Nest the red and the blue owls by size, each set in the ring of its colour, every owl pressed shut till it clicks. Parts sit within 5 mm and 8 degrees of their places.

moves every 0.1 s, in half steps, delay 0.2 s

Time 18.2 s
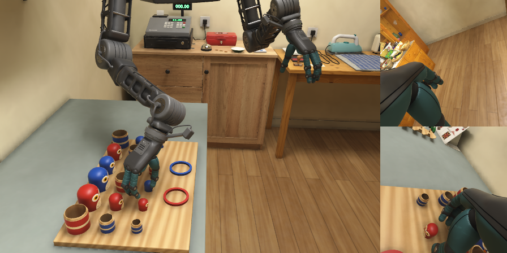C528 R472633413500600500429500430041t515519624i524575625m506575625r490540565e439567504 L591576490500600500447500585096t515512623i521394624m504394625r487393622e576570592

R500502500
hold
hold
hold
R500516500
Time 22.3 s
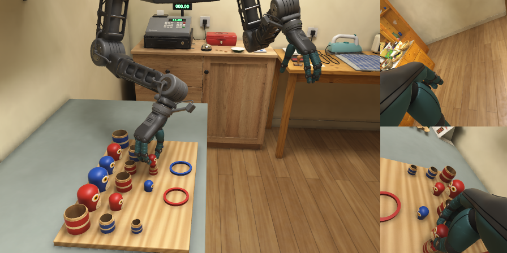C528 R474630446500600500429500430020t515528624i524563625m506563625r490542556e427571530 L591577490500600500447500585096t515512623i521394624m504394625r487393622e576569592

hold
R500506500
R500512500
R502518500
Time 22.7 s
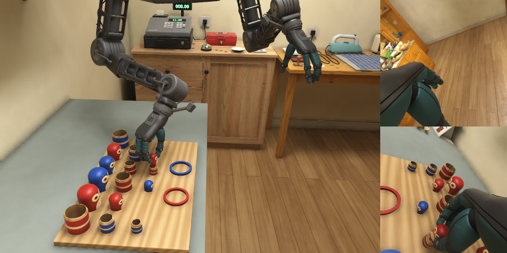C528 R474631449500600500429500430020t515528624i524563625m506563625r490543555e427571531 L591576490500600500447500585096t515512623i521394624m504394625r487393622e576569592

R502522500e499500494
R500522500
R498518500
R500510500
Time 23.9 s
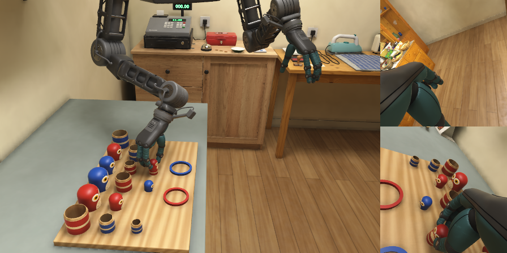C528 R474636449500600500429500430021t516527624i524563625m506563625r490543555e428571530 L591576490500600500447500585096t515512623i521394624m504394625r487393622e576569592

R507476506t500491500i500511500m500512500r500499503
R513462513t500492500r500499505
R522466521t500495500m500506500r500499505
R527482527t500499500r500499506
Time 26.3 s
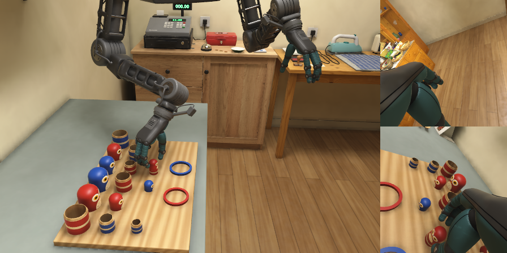C528 R474635449500600500429500430042t515518624i524575625m506575625r490540566e427571530 L591576490500600500447500585096t515512623i521394624m504394625r487393622e576569592

hold
hold
Rt500505500i500496500m500495500
hold
Rt500505500i500496500m500495500
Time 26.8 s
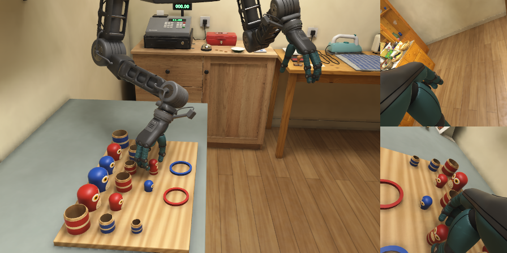C528 R474636450500600500429500430042t515518624i524575625m506575625r490540566e428571530 L591576490500600500447500585096t515512623i521394624m504394625r487393622e576569592

Rt500504500i500496500m500495500
Rt500504500i500496500m500495500
Rt500504500i500496500m500495500
Rt500505500i500496500m500495500
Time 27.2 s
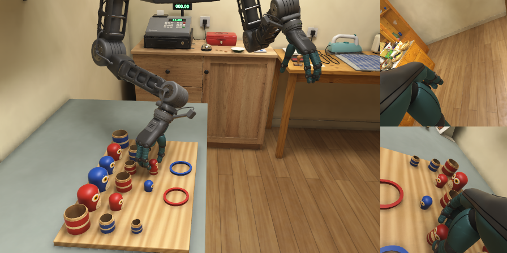C528 R474636450500600500429500430032t515523625i524571625m506570625r490540566e428571530 L591576490500600500447500585096t515512623i521394624m504394625r487393622e576569592

Rt500505500i500496500m500495500
Rt499500499i500496500m500500499
Rt499499499i500496500
Rt500506499i499500500m500496499
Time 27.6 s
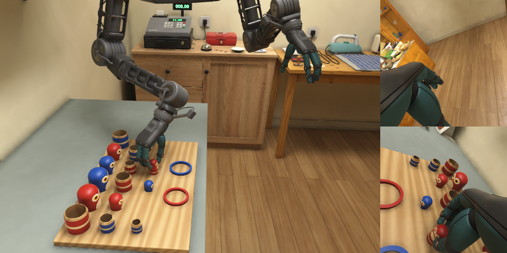C528 R474636450500600500429500430023t516527625i524566625m506564626r490540566e428571530 L591576490500600500447500585096t515512623i521394624m504394625r487393622e576569592

Rt501513498i499498499m500493499r500500498
R498496500t502514497i499497499m500493498r500500497
R496476499r500500497
R490454500t501511497i499495499m500493497r500500497
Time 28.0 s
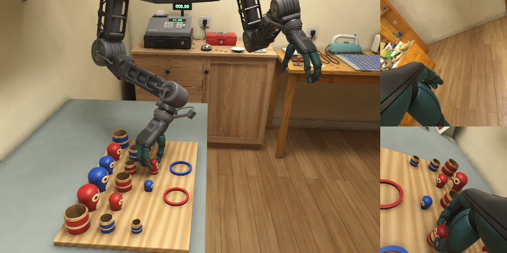C528 R474636450500600500429500430021t515528625i524564625m506564626r490540565e428571530 L591576490500600500447500585096t515512623i521394624m504394625r487393622e576569592

R473440500r500500497
R450444503r500500497e451486509
R429462504
R419486504t500511497r500501497
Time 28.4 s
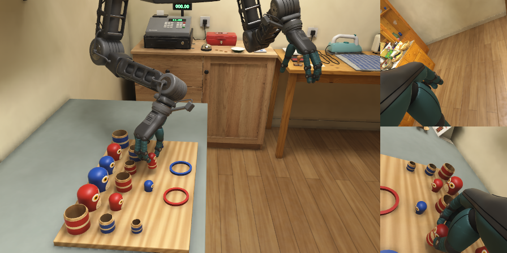C528 R472629450500600500429500430020t516529624i524564626m506564626r490540561e425570532 L591576490500600500447500585096t515512623i521394624m504394625r487393622e576569592

R434504503
R456512502
R479510501r500501499
hold
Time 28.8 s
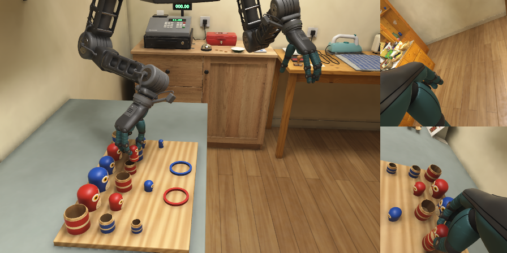C528 R458624450500600500429500430020t516528624i523564626m506564626r490541557e414566535 L590576490500600500447500585096t515512623i521394624m504394625r487393622e576570592

hold
Rr500501499
hold
hold
R503502503494500507500
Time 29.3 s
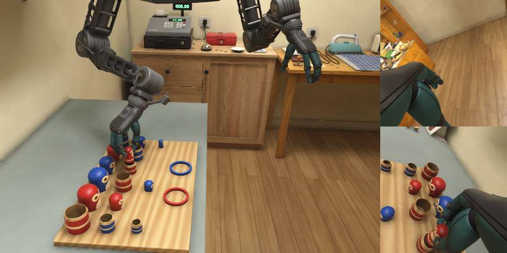C528 R455626451500600500429500430020t516528624i523564626m506564626r490543556e412565536 L591576490500600500447500585096t515512623i521394624m504394625r487393622e576569592

R505506503489500512500
R505514503
R502520502
R498528500
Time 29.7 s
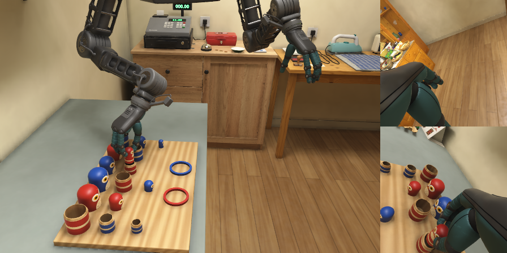C528 R456626451495600495429493430020t516528624i523564626m506564626r490543556e413566536 L591576490500600500447500585096t515512623i521394624m504394625r487393622e576570592

R500532500t499510498m500492497
R500532500e503502495
R500524502e501500494
R498514500
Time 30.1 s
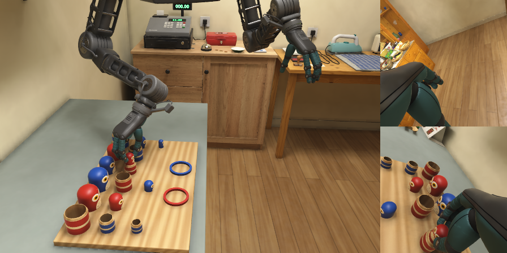C528 R456632451495600495429493430021t515528625i523564625m507563626r490543556e415566536 L591576490500600500447500585096t515512623i521394624m504394625r487393622e576570592

R500506500t501512497i500497499m499493497
hold
hold
hold
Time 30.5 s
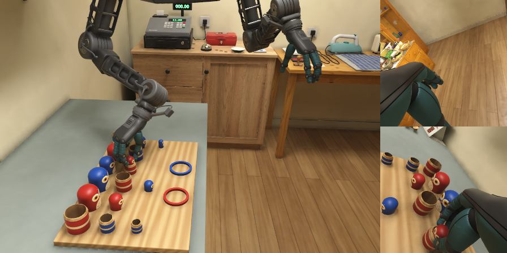C528 R456635451495600495429493430021t515528625i524563625m506563626r490543556e415566536 L591576490500600500447500585096t515512623i521394624m504394625r487393622e576569592

Rt500512497i499496499
R500498500t500506499i500498500m500496499
Rt500499500i501500500m500499500
R500496500t500498500i500502500m500502500
R500494500t500496500i500504500m500504500
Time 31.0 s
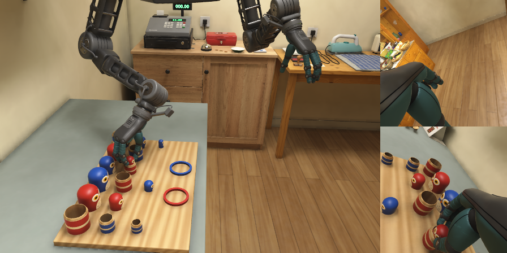C528 R456635451495600495429493430021t515528625i524564626m506563626r490543556e415567536 L591576490500600500447500585096t515512623i521394624m504394625r487393622e576569592

R500482492502500498500t500491500i499510500m500512500r500499502
R497466479508500492500t500487500i500514500m500515500r500499505
R495458452509500490500t500491500r500499506
R494468421506500493500r500499506
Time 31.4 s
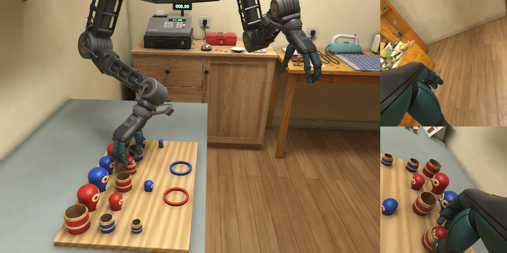C528 R456634451495600495429493430028t515524625i524567626m506567626r490543556e415566536 L591576490500600500447500585096t515512623i521394624m504394625r487393622e576569592

R495486396r500499505
R495502386e530502415
R493510386r500499502
R493512388
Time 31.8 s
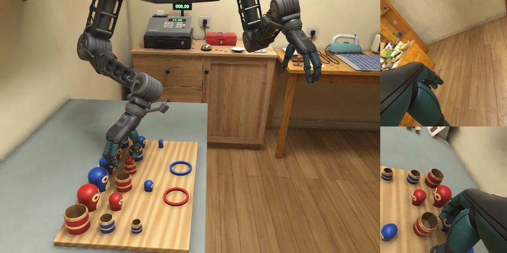C528 R455627437500600500429500430051t515514625i524580626m506580626r490541564e417567527 L591576490500600500447500585096t515512623i521394624m504394625r487393622e576569592

R497516407
R496522436
R497522469
R498514489
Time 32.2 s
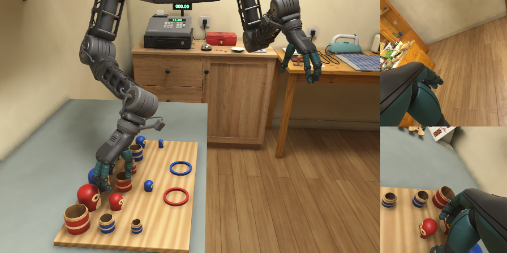C528 R454629415500600500429500430052t515513625i524580626m506580626r490540566e424566510 L591576490500600500447500585096t515512623i521394624m504394625r487393622e576570592

hold
hold
hold
hold
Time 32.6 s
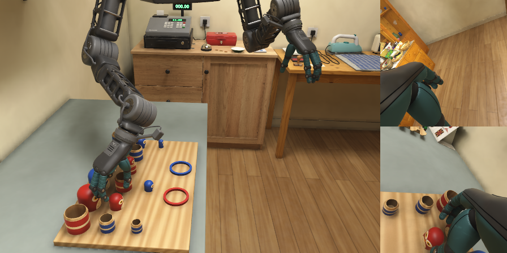C528 R453632411499600500429500430052t515513625i524580626m506580626r490540566e427566507 L591576490500600500447500585096t515512623i521394624m504394625r487393622e576570592

hold
hold
R502500502
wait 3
R498520500
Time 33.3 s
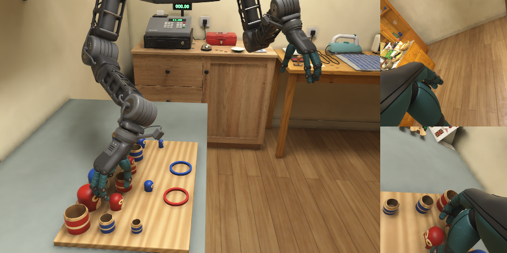C528 R453632411499600500429500430052t515513625i524580626m506580626r490540566e427566507 L591576490500600500447500585096t515512623i521394624m504394625r487393622e576570592

R496538499
R498544502
R500532500
R500518500
hold
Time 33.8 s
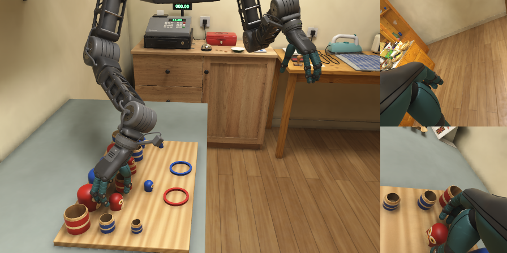C528 R453638411499600500429500430052t515513625i524580626m506580626r490540566e428566507 L591576490500600500447500585096t515512623i521394624m504394625r487393622e576570592

hold
hold
Rt500505500i499495500m500494500
hold
Rt500505500i500494500m500494500
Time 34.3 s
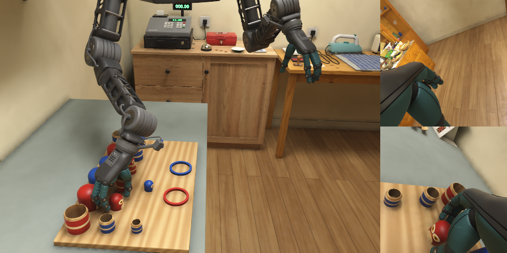C528 R453640411499600500429500430052t515513625i524580626m506580626r490540566e429566506 L591576490500600500447500585096t515512623i521394624m504394625r487393622e576570592

Rt500505500i500494500m500494500
Rt500505500i500494500m500494500
Rt500506500i500494500m500494500
Rt500503500i500494500m501494500
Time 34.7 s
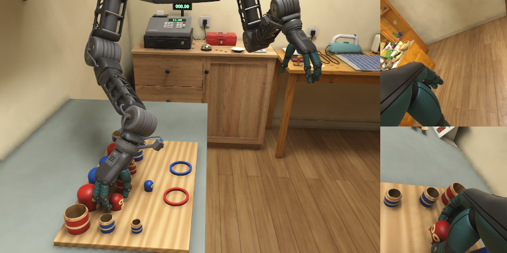C528 R453640411499600500429500430038t515519625i524573626m506573626r490540566e429566506 L591576490500600500447500585096t515512623i521394624m504394625r487393622e576570592

Rt500505499i500498500m500498499
Rt501511498i499497499m500496498r500501498
Rt501517496i499495498m500494497r500500497
R500486500i499493498r500500497
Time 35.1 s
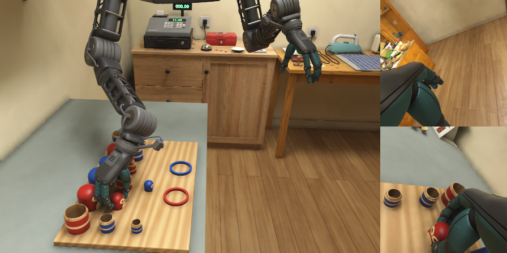C528 R453640411499600500429500430032t515521625i524568626m506568626r490540566e429566506 L591576490500600500447500585096t515512623i521394624m504394625r487393622e576570592

R500462500t501517496i499491498m500491497r500500497
R500438510t501516496r500500497e471496512
R502426529r500500497
R503432558r500501497
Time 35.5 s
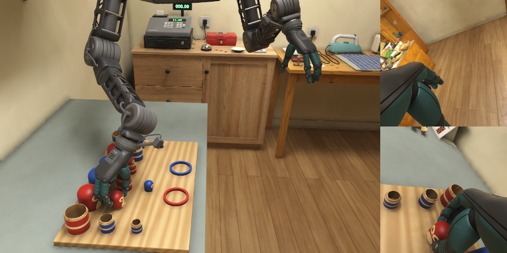C528 R453637411499600500429500430030t515523625i524569626m506569626r490540562e428566507 L591576490500600500447500585096t515512623i521394624m504394625r487393622e576570592

R506452583
R505474602r500501498
R506490608
R506496606r500501498e465496572
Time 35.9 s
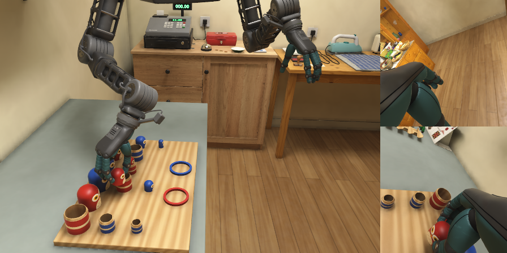C528 R454624421500600499429499430030t515523625i524568626m506568626r490541558e420566515 L591576490500600500447500585096t515512623i521394624m504394625r487393622e576570592

R506500600
R504504583
R505512561
R503512533
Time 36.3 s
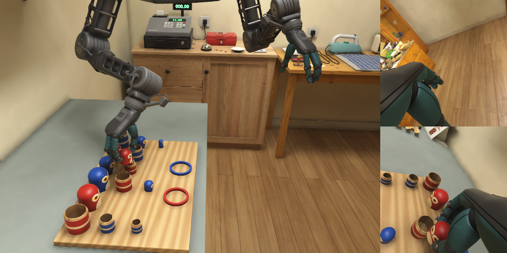C528 R455623442500600499429499430030t515523625i524568626m506568626r490542556e413566530 L591576490500600500447500585096t515512623i521394624m504394625r487393622e576569592

R501508513
hold
hold
hold
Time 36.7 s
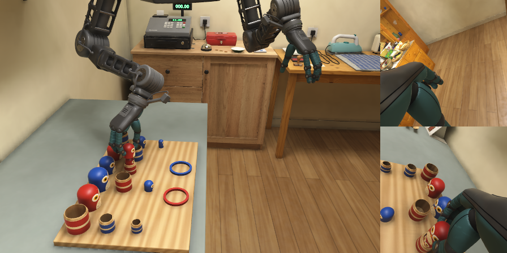C528 R455625451500600500429500430030t515523625i524568626m506568626r490542556e412565536 L591576490500600500447500585096t515512623i521394624m504394625r487393622e576569592

R500504500
R502512500
R502526500
R500536500
R500536500t502516496r500501500
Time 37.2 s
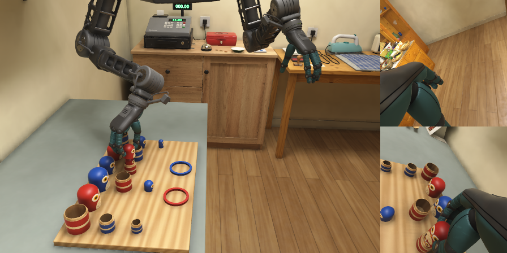C528 R456626451500600500429500430030t515523625i524568626m506568626r490542556e412565536 L591576490500600500447500585096t515512623i521394624m504394625r487393622e576569592

R500528500
R500516500
hold
hold
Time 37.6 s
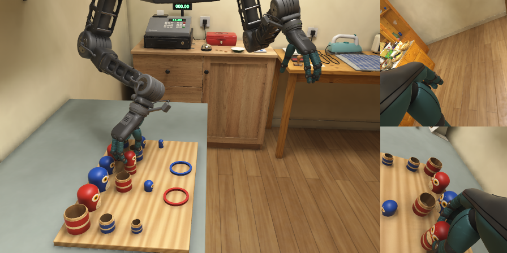C528 R456632451500600500429500430030t516523625i524568626m506568626r490543556e414566536 L591576490500600500447500585096t515512623i521394624m504394625r487393622e576569592

Rt501513497i499494498m500494498
R500498500t500504499i500498499m500498499
R500496500t500499500i500501500m500501500
R500492500t500497500i500503500m500503500
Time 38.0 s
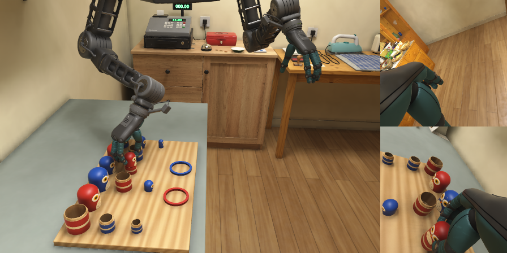C528 R456633451500600500429500430030t516523625i524568625m506568626r490543556e414566536 L591576490500600500447500585096t515512623i521394624m504394625r487393622e576569592

R503478503t500496500i500505500m500505500e490496498
R509466506t500490500i500512500m500512500r500498504
R519460517t500494500i500509500m500509500r500499505
R527468525i500505500r500499505
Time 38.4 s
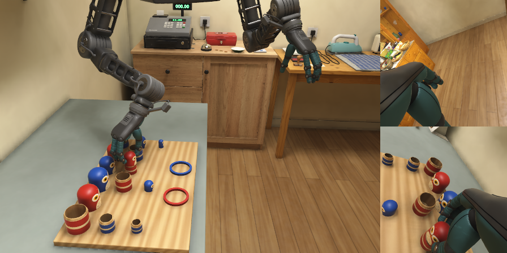C528 R456631451500600500429500430037t515519625i524572625m506571626r490543556e413566536 L591576490500600500447500585096t515512623i521394624m504394625r487393622e576569592

R529480527r500499505
R522494519r500499504
R513508513r500499503
R506520512r500499502
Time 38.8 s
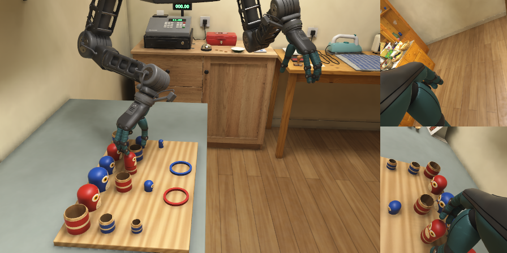C528 R460625455500600500429500430052t515513625i524580625m506580626r490542562e414566538 L591576490500600500447500585096t515512623i521394624m504394625r487393622e576569592

R502524511
R501524513
R502530517i499500500
R502532519i499499500
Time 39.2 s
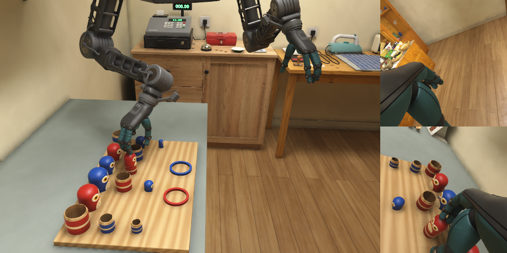C528 R462626457499600499429499430051t515513624i524580625m506580625r490540566e415567539 L591576490500600500447500585096t515512623i521394624m504394625r487393622e576569592

hold
hold
R500520510i499498501m500500502
R499508504
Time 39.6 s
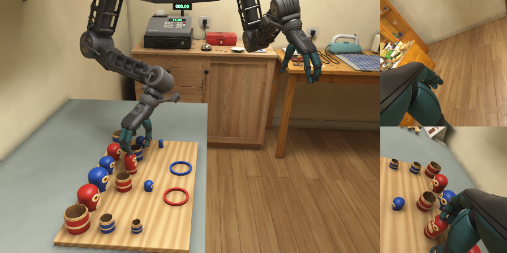C528 R462627457498600496429496430052t515513624i524581625m506580624r490540566e415567540 L590576490500600500447500585096t515512623i521394624m504394625r487393622e576569592

R498496500e494498488
R495488495m501501502
R484488482
R474496469m500500499
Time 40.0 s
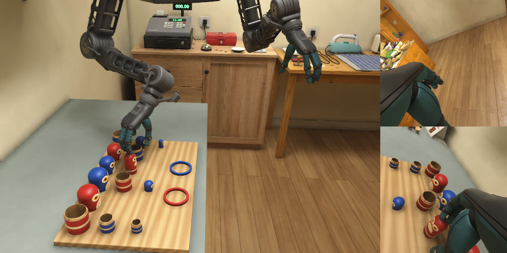C528 R462626457498600498429498430052t515513624i524580626m506580625r490540566e415567539 L591577490500600500447500585096t515512623i521394624m504394625r487393622e576570592

R470516469i501500500
R477534476i501501500
R486542489
R495538495
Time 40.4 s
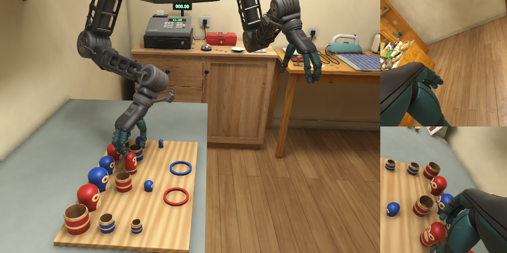C528 R458626452500600500429500430051t515513624i523579626m506580625r490540566e413566537 L591576490500600500447500585096t515512623i521394624m504394625r487393622e576569592

R498524500
hold
hold
hold
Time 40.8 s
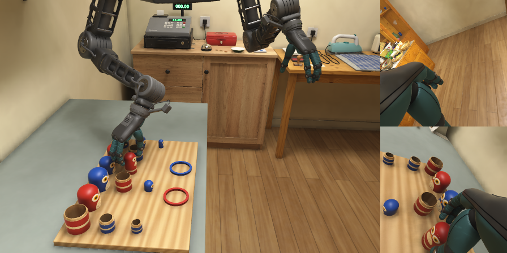C528 R456633451500600500429500430052t515513624i524580626m506580625r490540566e414566536 L591576490500600500447500585096t515512623i521394624m504394625r487393622e576569592

Rt500505500i500494500m500495500
hold
Rt500505500i500494500m500495500
Rt500504500i500493500m500495500
Rt500504500i500494500m500495500
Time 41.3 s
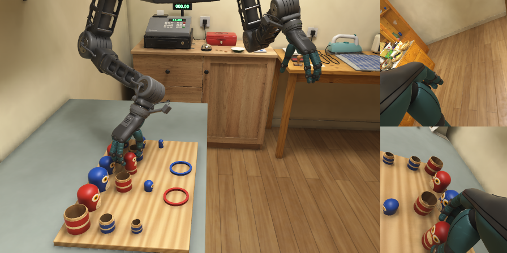C528 R456633451500600500429500430044t515517625i524575626m506576625r490540566e414566536 L591576490500600500447500585096t515512623i521394624m504394625r487393622e576569592

Rt499504500i500493500m500495500
Rt499505500i500493500m500495500
Rt499500500i500498499m500495500
Rt501504499i499496499m500499500
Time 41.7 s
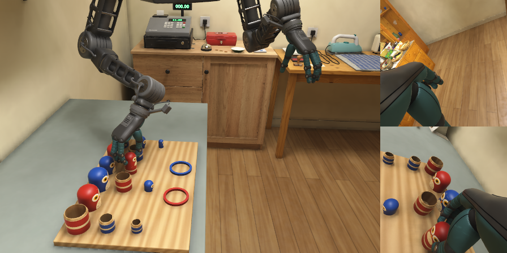C528 R456633451500600500429500430034t515521625i524569626m506570625r490540566e414566536 L591576490500600500447500585096t515512623i521394624m504394625r487393622e576569592

Rt501511498i499494499m500498499r500501498
Rt502516497i499493498m500496498r500500497
Rt501512498m500496498r500500497
R500496500r500500497
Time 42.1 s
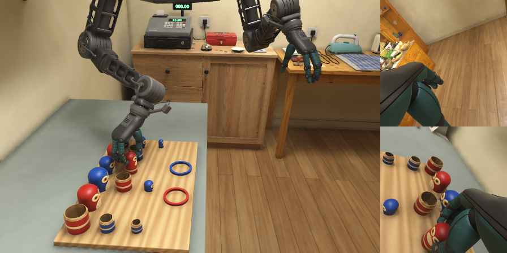C528 R456633451500600500429500430032t515521625i524567626m506569626r490540565e414566536 L591576490500600500447500585096t515512623i521394624m504394625r487393622e576569592

R500472498r500500497
R500444492r500500497e485494493
R497428470e487494476
R496428448t502511498r500501497
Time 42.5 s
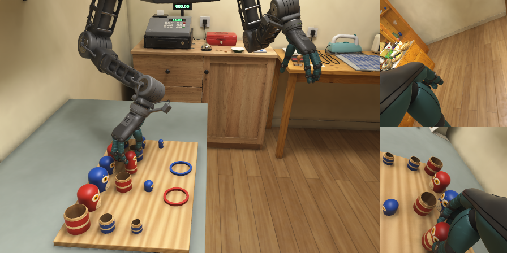C528 R456632451500600500429500430031t515522625i524567626m506569625r490540562e414566536 L591576490500600500447500585096t515512623i521394624m504394625r487393622e576569592

R495450423
R494478410
R493504424r500501498
R497516452t501512498
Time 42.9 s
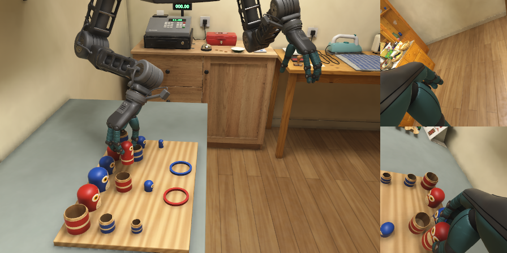C528 R456618442500600500429500430031t515522625i524567625m506568625r490541558e413566529 L591576490500600500447500585096t515512623i521394624m504394625r487393622e576569592

R498516481t501514497i498492498m500496499r500501499
Rr500501500
hold
Rt502513497i499492498m500495498
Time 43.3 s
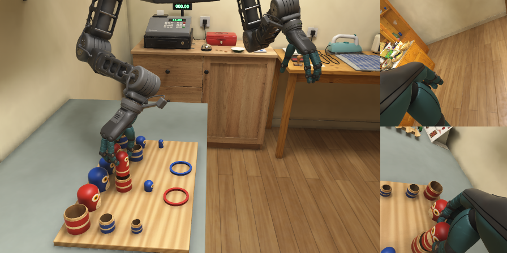C528 R454620431499600500429500430031t515522625i524567626m506568625r490542556e417566522 L591576490500600500447500585096t515512623i521394624m504394625r487393622e576569592

hold
R500502498
R500504498
R500508498502500502500
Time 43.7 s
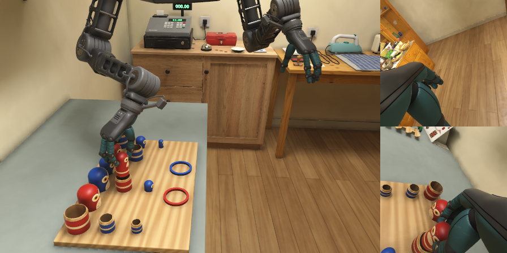C528 R454620431500600500429500430030t515522624i524567626m506568625r490543556e417566522 L591576490500600500447500585096t515512623i521394624m504394625r487393622e576569592

R500516500
R500528500
R500540502
R500546502e504502499
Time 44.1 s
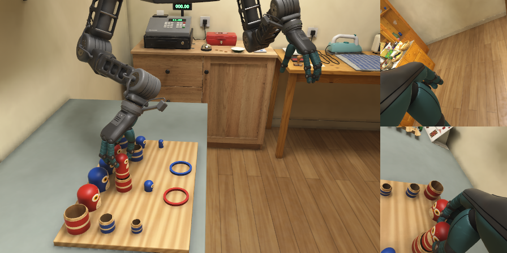C528 R454622430498600500429499430030t515522624i524567626m506568625r490543556e418566521 L591576490500600500447500585096t515512623i521394624m504394625r487393622e576569592

R500544500e503502497
R500532498
hold
hold
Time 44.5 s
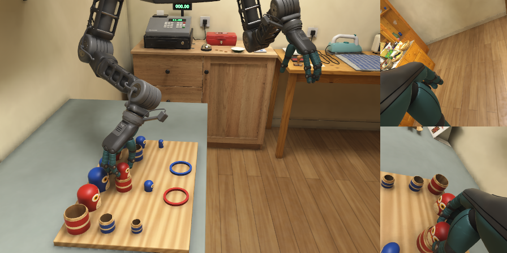C528 R454630431498600501429499430030t515522624i524567626m506568625r490543556e419567521 L591577490500600500447500585096t515512623i521394624m504394625r487393622e576570592

hold
hold
Rt501507499i499496499m500498499
R500498500t500499500i500499500m500499500
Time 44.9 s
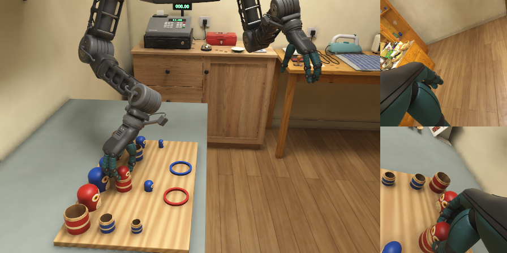C528 R454632430498600501429499430030t515522624i524567626m506568625r490543556e419567521 L591576490500600500447500585096t515512623i521394624m504394625r487393622e576570592

R500496500t500498500i500502500m500502500
R500490500t500496500i500504500m500504500
R496474507498500498500t500491500i500514500m500511500r500499502
R492458519t500487500i500517500m500514501r500499505
R481456545t500492500i500512500r500499505
